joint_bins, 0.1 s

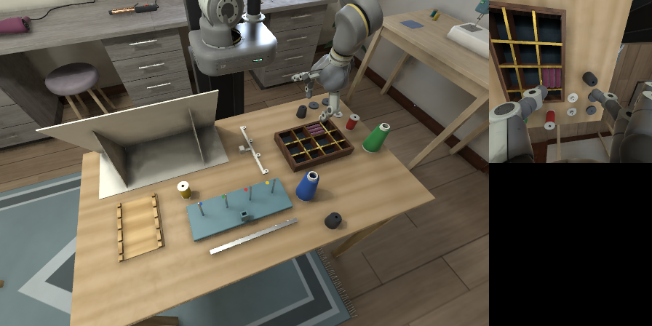R joints -95 46 -73 126 -104 -74 7, 360 241 922, -16 0 -99, -99 -2 16, 82, tips 0 -56 176, 30 124 157, 0 50 178, -30 125 157. Torso joints 755. Camera 855 -185 1418, -55 18 -81, 32 95 0

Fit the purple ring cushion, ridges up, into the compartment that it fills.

123 124 120 127 123 123 134 135 128 128 128 128 128 128 128 128 128 128 128 128 128
